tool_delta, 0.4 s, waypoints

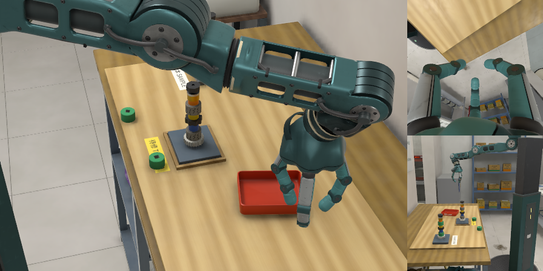R 160 689 700, 0 100 -7, 70 -6 -71, 42, tips 0 -29 152, 25 15 152, -25 15 152. Base. Camera 962, 0 62 79, 100 0 0

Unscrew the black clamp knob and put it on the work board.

R590453518470485535499t500499500i500500500m500500500 B500500500
